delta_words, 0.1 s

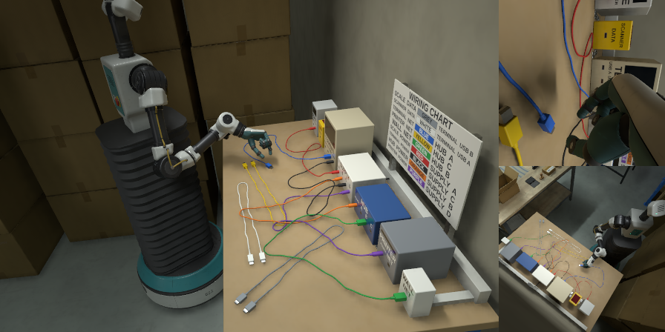R -6 756 1284, 41 69 -59, 82 0 58, 14, tips 15 26 124, 15 67 125, 6 44 74, -10 40 66, -21 39 59. Base. Camera 1658, -6 53 84, 99 10 0

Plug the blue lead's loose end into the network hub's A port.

R right 3 down 31 near 5 cw 1 close 1t500500500i500500500m500500500r500500500l500500499 B500500500
